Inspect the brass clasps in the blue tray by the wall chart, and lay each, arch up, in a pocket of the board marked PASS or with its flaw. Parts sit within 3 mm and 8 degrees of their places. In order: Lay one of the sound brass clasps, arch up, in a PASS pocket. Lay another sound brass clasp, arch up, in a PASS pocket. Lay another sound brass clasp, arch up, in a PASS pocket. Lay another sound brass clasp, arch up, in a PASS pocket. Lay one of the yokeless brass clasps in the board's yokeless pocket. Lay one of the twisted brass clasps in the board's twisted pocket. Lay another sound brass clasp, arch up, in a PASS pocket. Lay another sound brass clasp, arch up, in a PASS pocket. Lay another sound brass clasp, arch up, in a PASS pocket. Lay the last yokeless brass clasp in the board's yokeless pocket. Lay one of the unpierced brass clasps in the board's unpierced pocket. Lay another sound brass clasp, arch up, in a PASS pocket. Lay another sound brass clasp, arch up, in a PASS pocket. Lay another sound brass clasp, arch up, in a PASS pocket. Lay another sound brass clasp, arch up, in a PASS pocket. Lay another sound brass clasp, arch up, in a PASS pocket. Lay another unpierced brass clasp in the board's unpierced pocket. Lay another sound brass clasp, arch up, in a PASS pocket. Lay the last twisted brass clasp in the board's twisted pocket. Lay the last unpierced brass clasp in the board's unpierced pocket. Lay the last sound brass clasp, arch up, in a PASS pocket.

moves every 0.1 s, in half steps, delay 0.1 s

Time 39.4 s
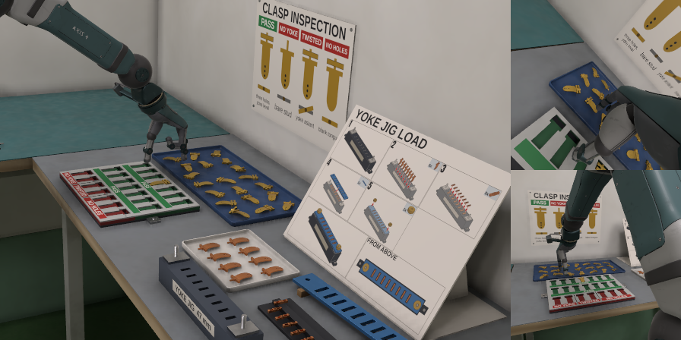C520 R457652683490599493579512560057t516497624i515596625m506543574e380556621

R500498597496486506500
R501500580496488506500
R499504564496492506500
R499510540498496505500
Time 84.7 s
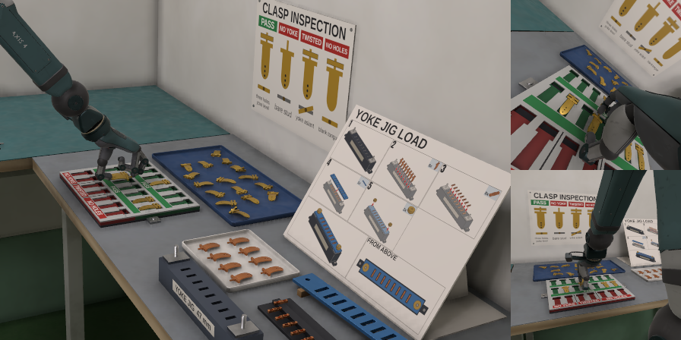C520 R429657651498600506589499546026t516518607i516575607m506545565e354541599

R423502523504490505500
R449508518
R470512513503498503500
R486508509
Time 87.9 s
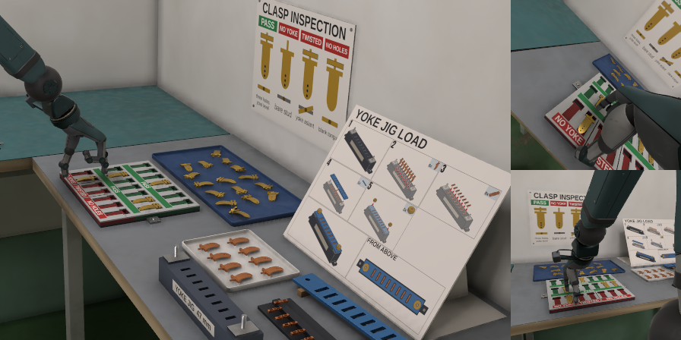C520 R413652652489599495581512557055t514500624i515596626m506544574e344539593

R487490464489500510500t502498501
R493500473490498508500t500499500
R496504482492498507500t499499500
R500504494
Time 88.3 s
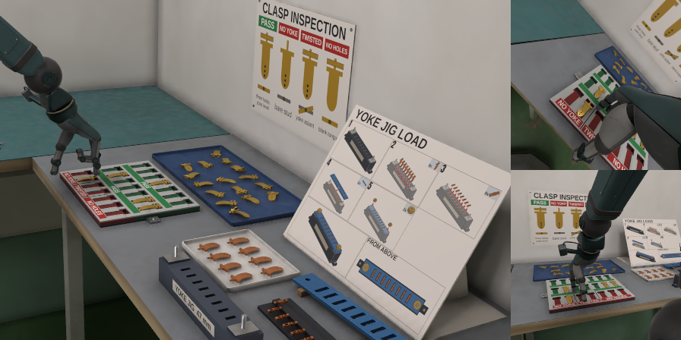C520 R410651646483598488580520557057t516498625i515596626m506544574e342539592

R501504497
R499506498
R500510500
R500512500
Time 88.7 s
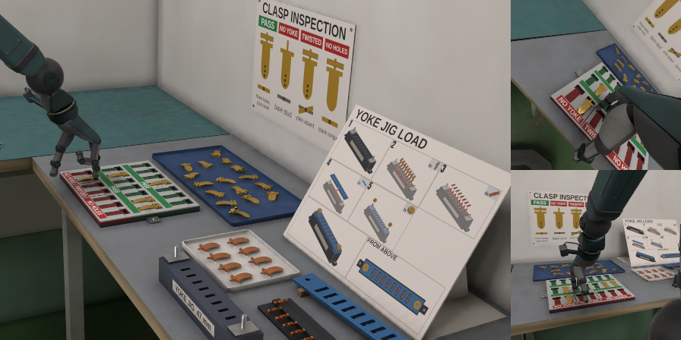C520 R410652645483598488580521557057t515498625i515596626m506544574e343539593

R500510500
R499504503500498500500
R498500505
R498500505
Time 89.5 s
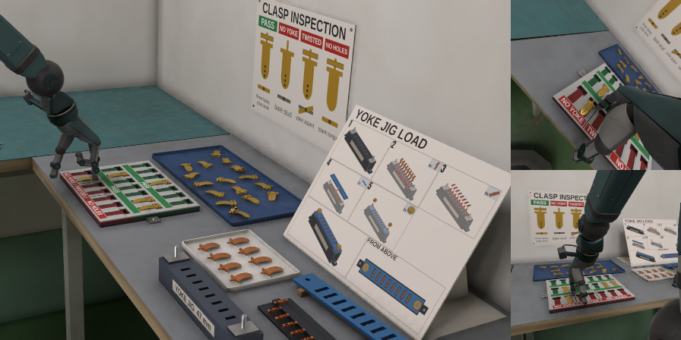C520 R410652646483598487579521558057t515498625i515596626m506544574e343539593

R511486496502504499500
R526494489500508500500
R538500482500510500500
R538504482500510500500
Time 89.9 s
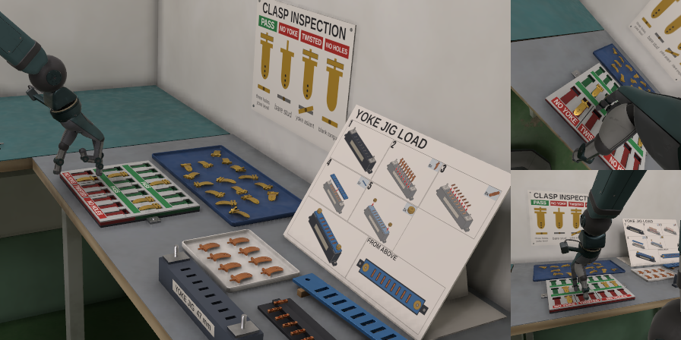C520 R415651645483598489581521554057t515498625i515596626m506544574e344539593

R527504486500508500500
R514502491
hold
hold
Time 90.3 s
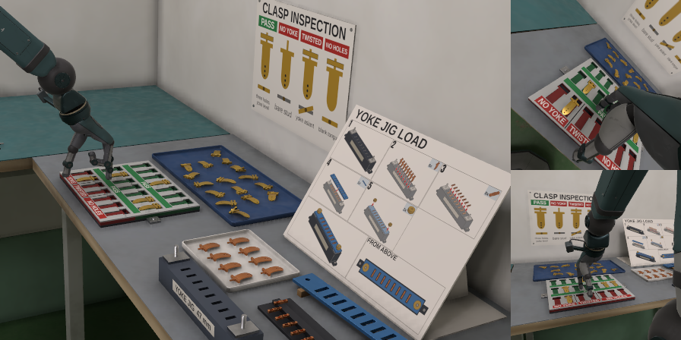C520 R418651643482598489583521551057t515498625i515596626m506544574e346540594

hold
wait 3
R508500506
R519500512
R538500523
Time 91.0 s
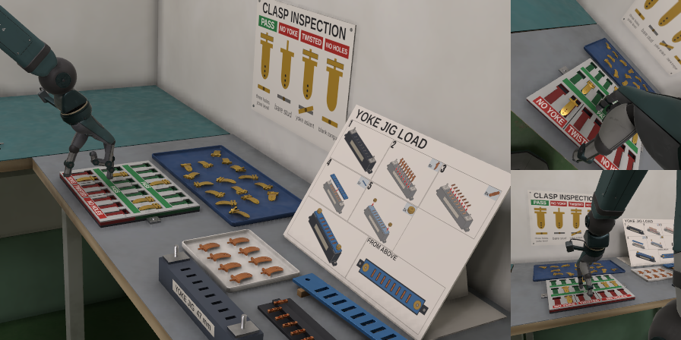C520 R420651644482598489583521551057t515498625i515596626m506544574e347540595

R552500533501500497500
R570502541
R581502550
R591502555
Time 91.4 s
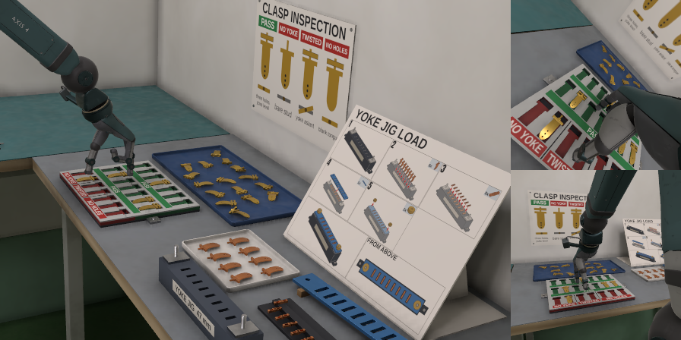C520 R436651654483598489583520551057t515498625i515596626m506544574e359542602

R595500558501500497500
R595500558
R595500560
R597500559501500497500
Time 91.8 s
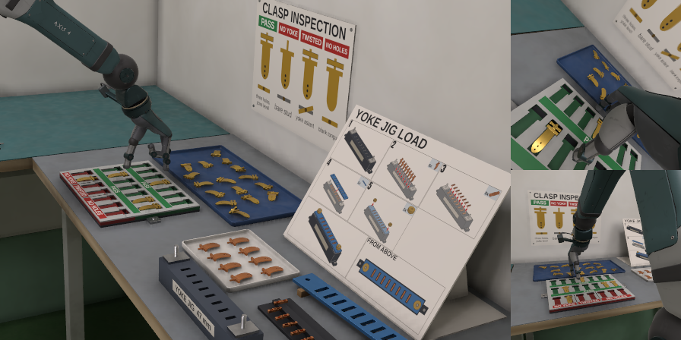C520 R453651664483598490583520551057t515498625i515596626m506544574e375550612

R597500559503500497500
R597500557
R595500558503500497500
R595502558
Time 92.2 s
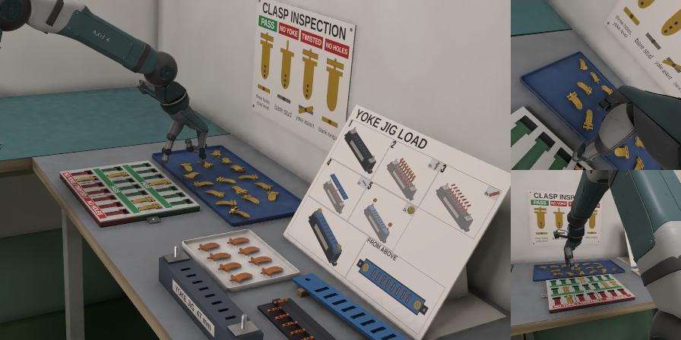C520 R473651676484598490584519551057t515498625i515596626m506544574e389561620

R590502555
R576504547501500497500
R559506536
R538510523503500497500
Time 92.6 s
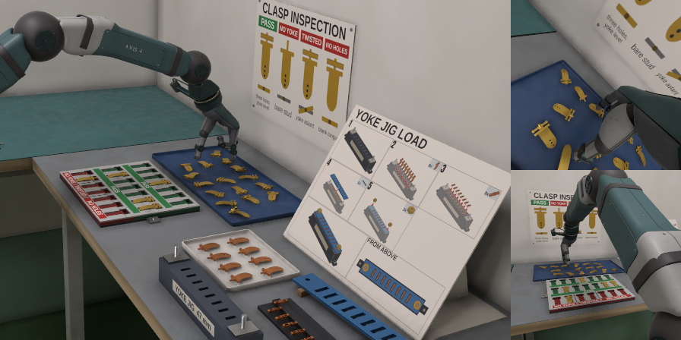C520 R489652686485598491584518552057t515498625i515596626m506544574e401577627

R521512512
R508508506501500497500
hold
hold
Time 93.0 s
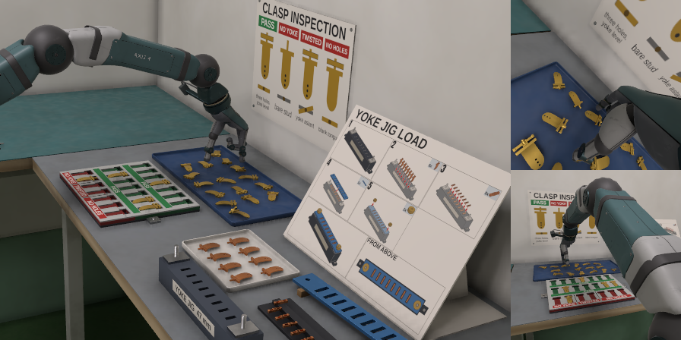C520 R492654688486599491584516552057t515498625i515596626m506544574e403581629

hold
hold
R499510498
R497518499
R498518501
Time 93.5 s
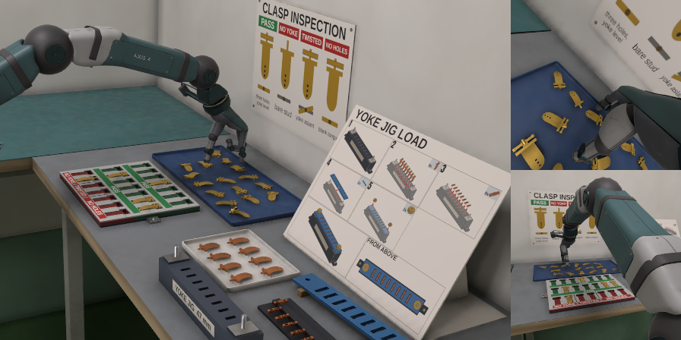C520 R492656688486599492584516552057t515498625i515596626m506544574e403581629

R497510499
R493504487499502503500
R487498475498502505500
R478496474496502506500
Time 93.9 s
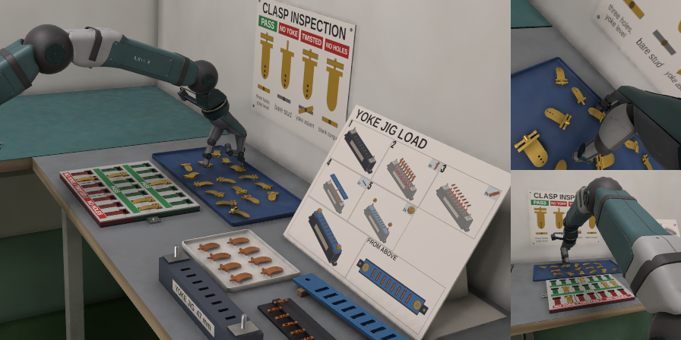C520 R490657685485598491584518551057t515498625i515596626m506544574e402579628

R470496481498500505500
R465498491497498503500
R463500496
R467500490
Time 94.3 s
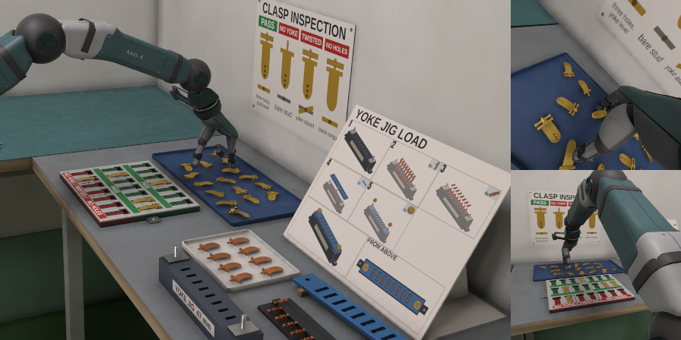C520 R483657683482598489583521551057t515498625i515596626m506544574e398573626

R472500480
R484498472500502500500
R496498470500504500500
R503490480502506499500
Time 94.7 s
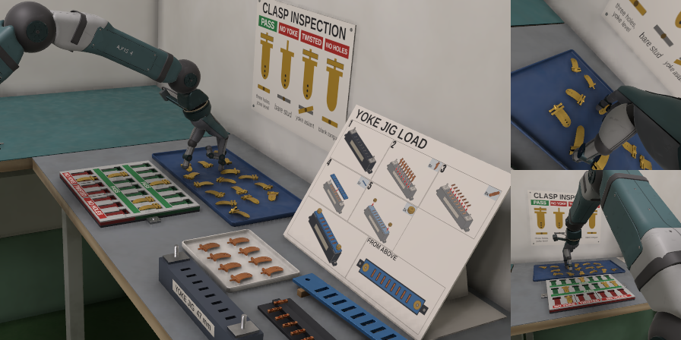C520 R480657678483598490584520550057t515498625i515596626m506544574e395568623

R508486493505508496500t500505500i500496500
R527492505510512492500t500509496i500490493
R550506510515518488500t500511490i500490491
R562522514519522487500t500512484i500488483
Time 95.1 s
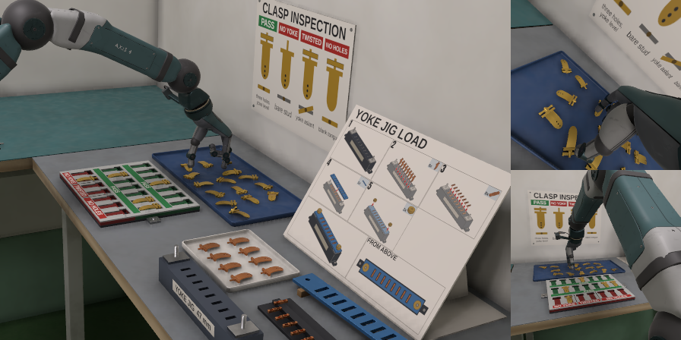C520 R485655678487599498589513544042t516508621i516585620m506544574e396569622

R560528513521522486500t501508493i500498499
R543524508517518488500t500504499i500496497m500500497
R525518504514512491500t500501496i500499496m500500501
R509510501t499501496i500498497m500499500
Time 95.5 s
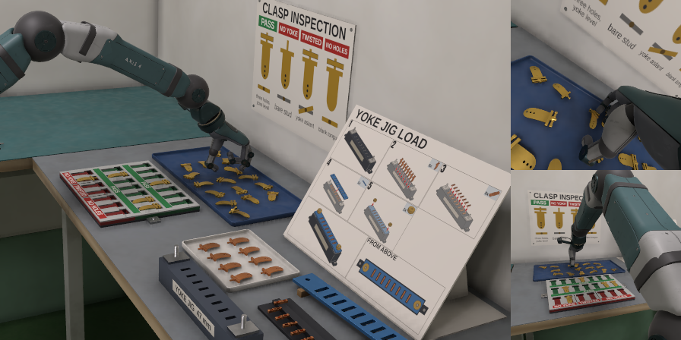C520 R495660681495599511594502533031t516515612i516578612m506544573e400573623

R503504501503502497500t499502497i500499500m500500498
Rt500502499i500498501m500500497
Rm500500497
Rm500500497
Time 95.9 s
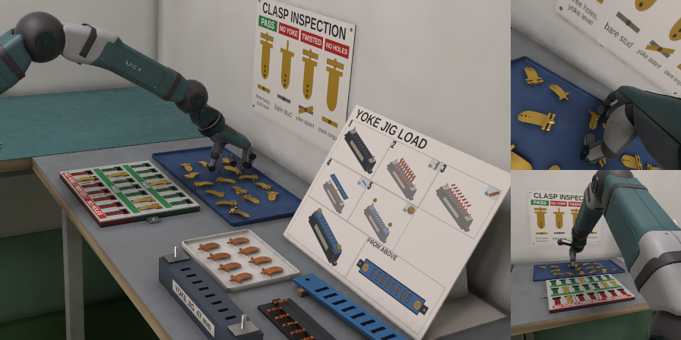C520 R495661681496599512595500532028t516517609i516577612m506544571e400573623

Rt500501499i500499499m500500497
Rm500500497
Rm500500497
Rm500500497
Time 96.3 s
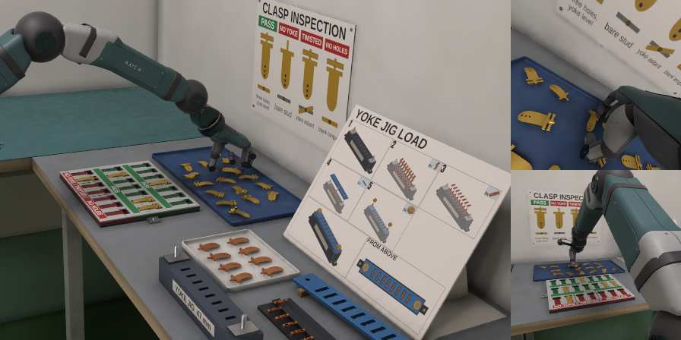C520 R495661681496599512595500532026t516518608i516576611m506544567e400573623

Rt500501499i500499498m500501498
R500498500t500497499i500502496m500499508
R500494500496498501500m500500509
R500486500495494504500t500494504i499507506m500500507
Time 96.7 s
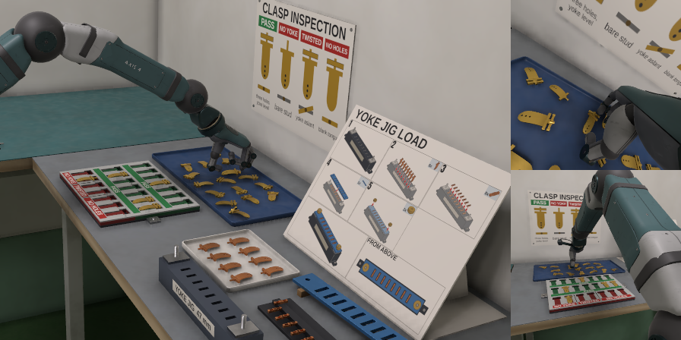C520 R495660681496599512594500533028t516517607i516577608m506543572e400573623

R502476499487490507500t500491512i499515517
R501468497482486510500t498484516i500515516
R500472489481484511500
R499480479481484511500t502492505i500503502
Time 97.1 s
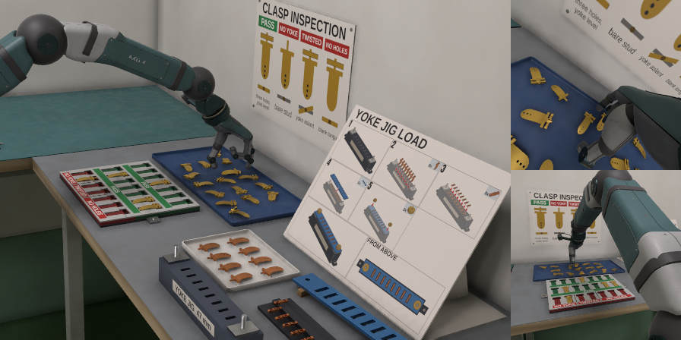C520 R495655680489599500591510541053t514501623i515595625m506544574e401575624

R499490479484488510500t503498501i500501500
R501496485490492508500t502498501
R501500491495496504500t499499500
R501500496t498499500
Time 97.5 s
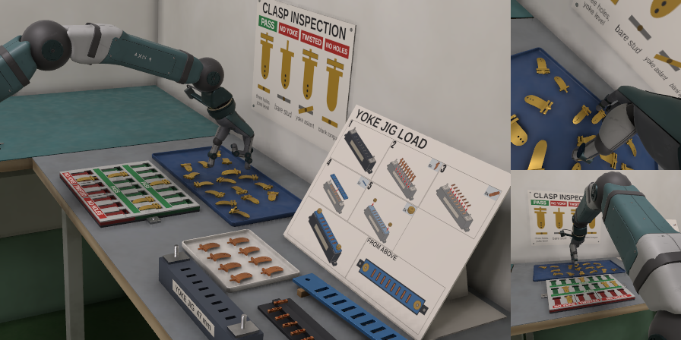C520 R495654676484598492587518545056t516498625i515596625m506544574e403578624

hold
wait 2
R494510502498498501500
R491518505
R493518505
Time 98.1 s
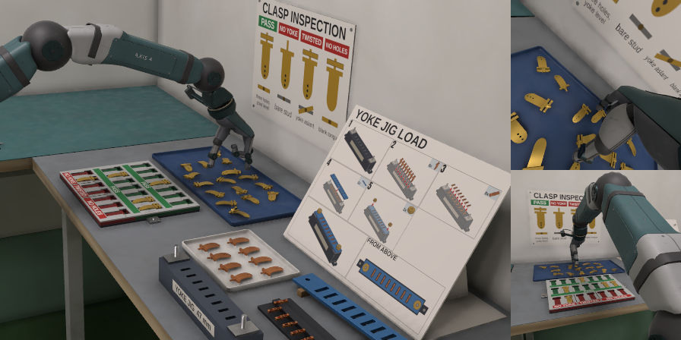C520 R494655676484598491587519546057t515498625i515596625m506544574e403578624

R497510503500500500500
R491504510500498500500
R483500517
R486494514
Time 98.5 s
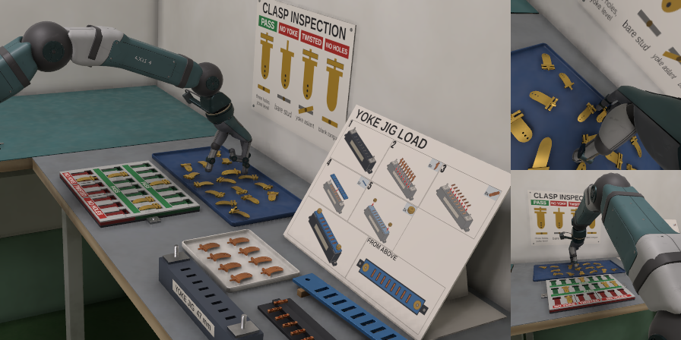C520 R493657678483598491586519547057t515498625i515596625m506544574e403578625

R494488506503504497500t500505500i500494500
R505494507510510492500t500509496i500488490
R510502511515514488500t500511491i500488488
R515516512517514488500t501512484i501491484
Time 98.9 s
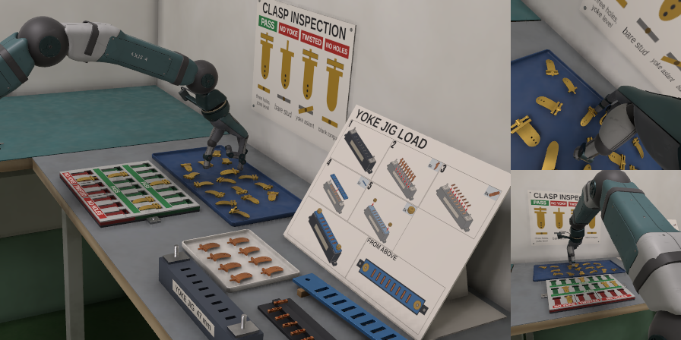C520 R493656680488599498589512543041t515507621i515583617m506544574e401575624

R514526510517514488500i500497492
R509526507516512490500t500504492i500498495
R504516505512510492500t499502498i500499500
R501508502t499503500i500496500m500500497
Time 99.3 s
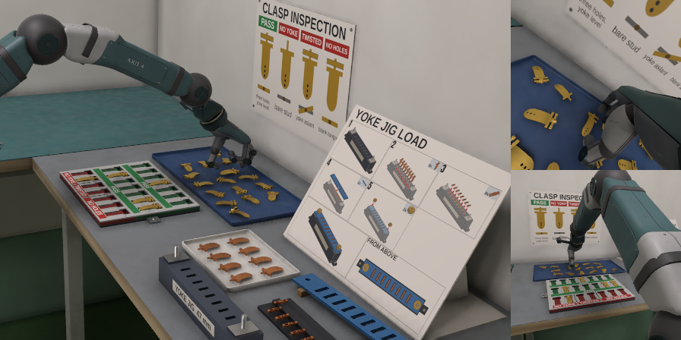C520 R495660682494599508593502537031t516515608i516579608m506544574e400574624

Rt500500499i500500499m500500501
Rm500500501
hold
hold
hold
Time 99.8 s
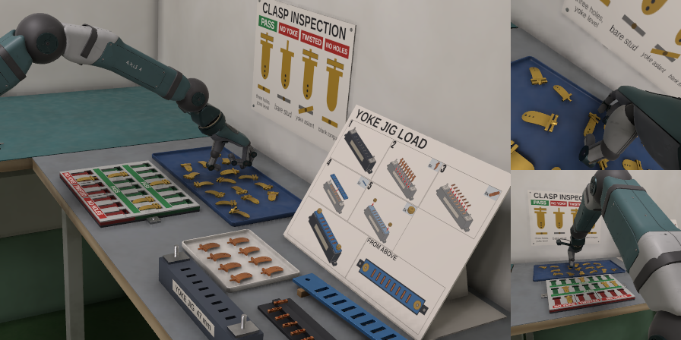C520 R495661682496599510594500535030t516516607i516579607m506544574e400574624

hold
R500508500504504501500
R500518500506508500500
R499518498504506501500
R500510500
R500504500
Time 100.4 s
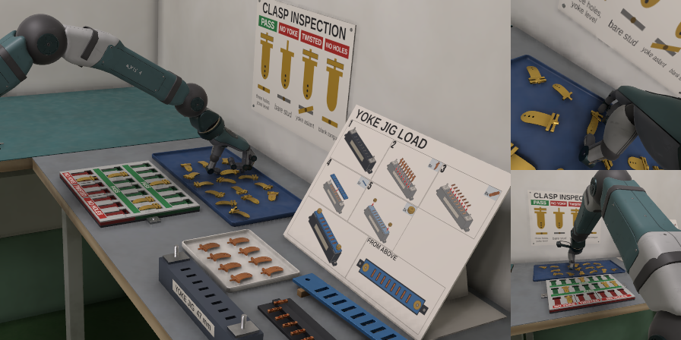C520 R495664682496599513595500532030t516516607i516579607m506544574e401575624

hold
Rt501504499i501495500
Rt501505499
Ri501495500
